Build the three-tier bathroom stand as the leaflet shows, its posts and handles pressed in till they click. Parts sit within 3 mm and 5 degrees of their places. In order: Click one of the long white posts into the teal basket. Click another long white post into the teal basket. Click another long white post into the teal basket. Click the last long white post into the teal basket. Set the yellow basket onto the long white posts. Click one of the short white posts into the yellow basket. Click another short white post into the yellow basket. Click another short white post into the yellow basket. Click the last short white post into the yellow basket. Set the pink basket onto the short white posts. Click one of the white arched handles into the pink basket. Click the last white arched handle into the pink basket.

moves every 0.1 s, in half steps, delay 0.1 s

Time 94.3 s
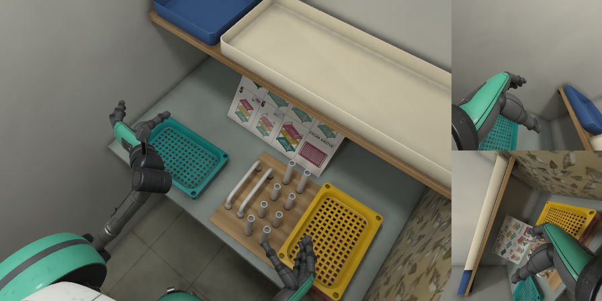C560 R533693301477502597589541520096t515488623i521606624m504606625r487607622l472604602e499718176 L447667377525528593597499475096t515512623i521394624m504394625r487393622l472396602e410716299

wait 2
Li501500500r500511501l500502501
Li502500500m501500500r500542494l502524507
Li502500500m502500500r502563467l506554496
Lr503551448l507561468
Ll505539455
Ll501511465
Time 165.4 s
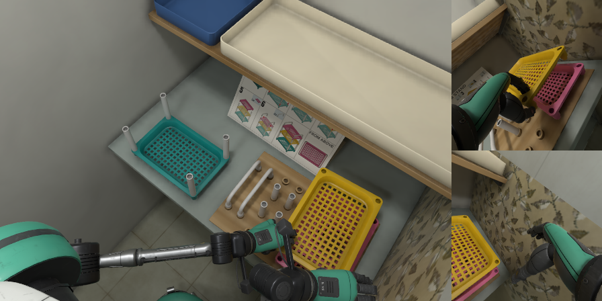C560 R559692280534594508594467489096t515488623i521606624m504606625r487607622l472604602e521696204 L535738315535593513413537468033t515477624i523431626m507425625r490457556l478458551e414697292

L451438572501478502500
L448438571501474502500
L445440570501468502500
L445442568500464500500e476498495
L446448561500462500500
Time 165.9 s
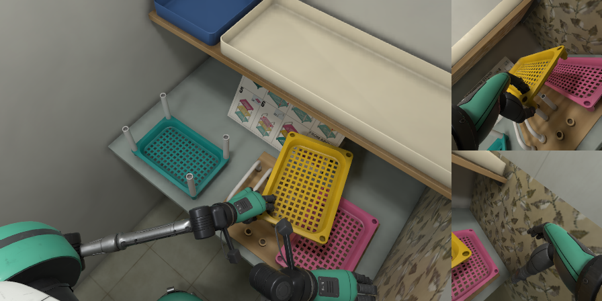C560 R559692280534594508594467489096t515488623i521606624m504606625r487607622l472604602e521696204 L520722333530593520421536451033t515477624i523431626m507425625r490457556l478458551e404695295

L448454556501460502500
L451458548501460502500
L453464542501460502500
L454472540501460502500
L455478537501458502500
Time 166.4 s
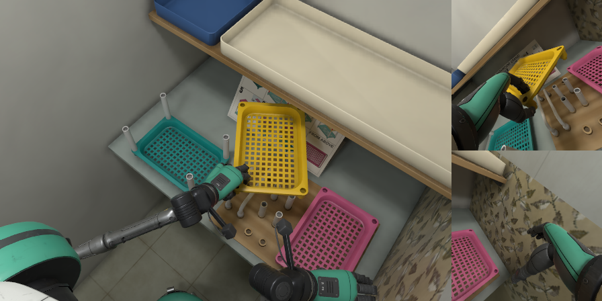C560 R559692279534594508594467489096t515488623i521606624m504606625r487607622l472604602e521696204 L505710346522593528442536427033t515477624i523431626m507425625r490457556l478458551e402696291

L458482534501458502500
L461486530503460501500
L460492528503460501500e515504485
L461498526501460502500
L462502523501460502500
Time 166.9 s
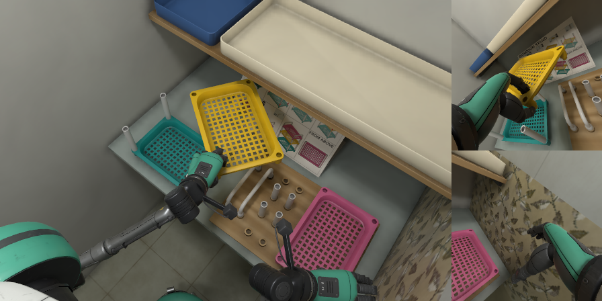C560 R559692279534594508594467489096t515488623i521606624m504606625r487607622l472604602e521696204 L491706355511593534471536411033t515477624i523431626m507425625r490457556l478458551e405698285

L461506521501460502500
L460510519501460502500e515502494
L462514519501460502500e504498514
L464518518501462502500e505498515
L465520515501464502500
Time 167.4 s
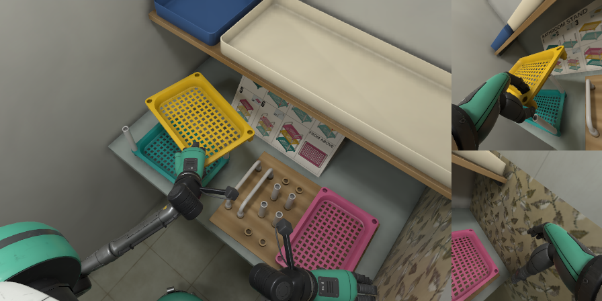C560 R559692280534594508594467489096t515488623i521606624m504606625r487607622l472604602e521696204 L480707360500594535500535406033t515477624i523431626m507425625r490457556l478458551e408698284

L473526512501468502500
L480530509502474504500e504500505
L492532506502486504500e495498509
L502530504e493498503
L509520500
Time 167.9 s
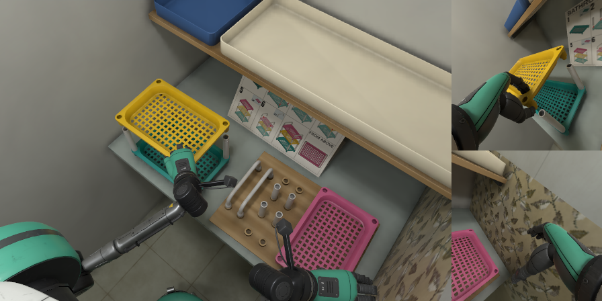C560 R559692279534594508594467489096t515488623i521606624m504606625r487607622l472604602e521696204 L470714363489593534526536410033t515477624i523431626m507425625r490457556l478458551e409698285

hold
hold
L506500499
hold
hold
hold
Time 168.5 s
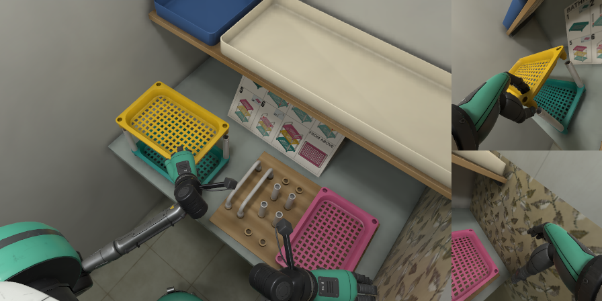C560 R559692280534594508594467489096t515488623i521606624m504606625r487607622l472604602e521696204 L470717363489593534526536410033t515477624i523431626m507425625r490457556l478458551e409698284

hold
hold
L507498501
hold
L506498499
L506498499
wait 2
L508504499503500503500
L508508499
L507512497502502504500
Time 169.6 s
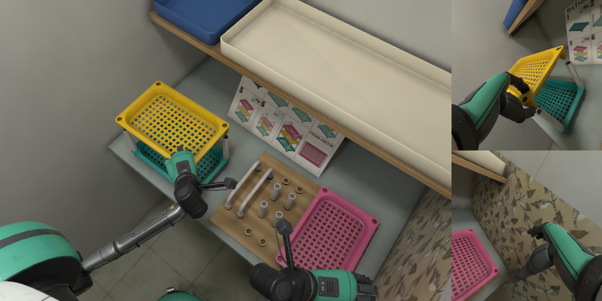C560 R559692280534594508594467489096t515488623i521606624m504606625r487607622l472604602e521696204 L470716363489593534526536410033t515477624i523431626m507425625r490457556l478458551e409698284

L507512497502502504500
L508512499
L509514500
L506514499
L506514499
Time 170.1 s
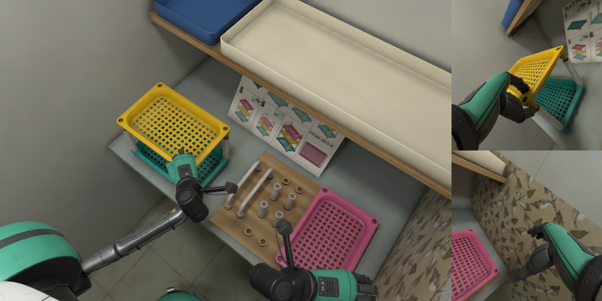C560 R559692280534594508594467489096t515488623i521606624m504606625r487607622l472604602e521696204 L470719363488593535525537411033t515477624i523431626m507425625r490457556l478458551e408698284

L506512499498500501500t502469489i499520494m498514496
L507512501
hold
hold
hold
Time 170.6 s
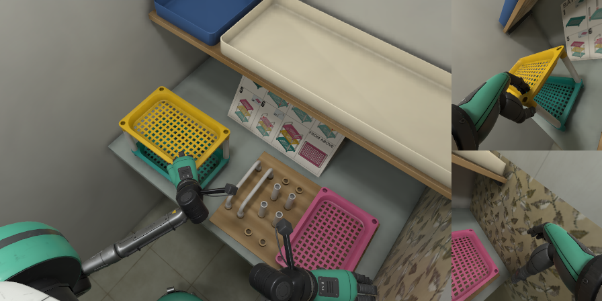C560 R559692280534594508594467489096t515488623i521606624m504606625r487607622l472604602e521696204 L470723363488593534525536410034t515477624i524432626m506425625r490457556l478458551e408699283

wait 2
L506500499500500500500t501483496i499510498m499507498
Lt501500500i500501500m500501500
Lt500501500i500499500m500499500
Lt500501500i500498500m500499500
Lt500501500i500498500m500498500
Lt500502500i500498500m500497500
Lt500507500i500491499m500492500r500502504l500501503
Lt500506500i500492499m500494500
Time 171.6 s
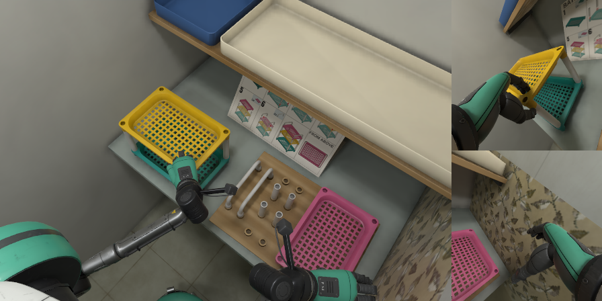C560 R559692280534594508594467489096t515488623i521606624m504606625r487607622l472604602e521696204 L470723363488593534525536410041t515481625i524428626m507421625r490457556l478458551e408699283

Lt500504500i500495499m500498500r500502507l501502506
Lm500502500l500501504
Lt500499500m500504500r500501504l500500503
Lm500504500l500500502
L507490501r500500502
L507472501r500500502l501501502
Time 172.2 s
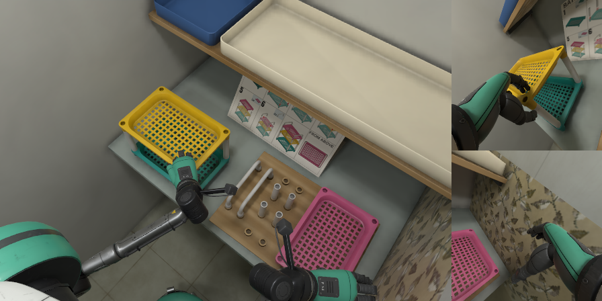C560 R559692280534594508594467489096t515488623i521606624m504606625r487607622l472604602e521696204 L470723363488593534525536410049t515485625i524421625m507420625r490460564l478460557e408699283

L508452499
L510440498501502502500
L522440495501510502500e505498517
L542448486500522500500e504498518
L560472478500530500500e499498512
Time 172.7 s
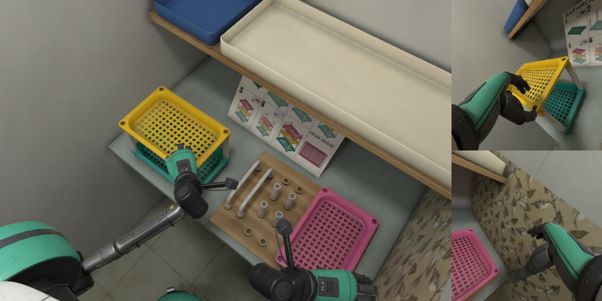C560 R559692280534594508594467489096t515488623i521606624m504606625r487607622l472604602e521696204 L471711362489593535522536410048t515485625i524421625m507421625r490460566l479461559e409698285

L569502474502536499500
L574526474502538499500
L576540473502540499500
L578548474501540497500
L579552476501540497500
